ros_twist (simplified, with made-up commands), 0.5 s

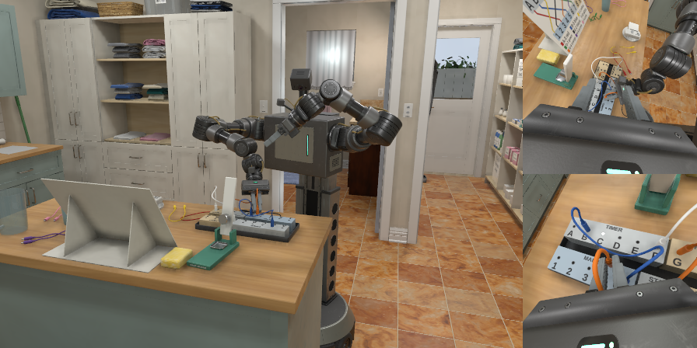R 539 89 80, 50 49 -71, 71 -70 2, 10. L 539 148 356, 29 -69 -66, -92 -39 0, 50. Base. Camera 1796 1044 631, -78 -58 -25, -60 80 0

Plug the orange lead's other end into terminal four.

right_twist: {linear: {x: -0.029, y: 0.000, z: -0.003}, angular: {x: 0.02, y: 0.01, z: -0.03}}
right_gripper: {position: 0.000}
left_twist: {linear: {x: 0.000, y: 0.000, z: 0.000}, angular: {x: 0.00, y: 0.00, z: 0.00}}
left_gripper: {position: 0.050}
cmd_vel: {linear: {x: 0.000, y: 0.000}, angular: {z: 0.000}}
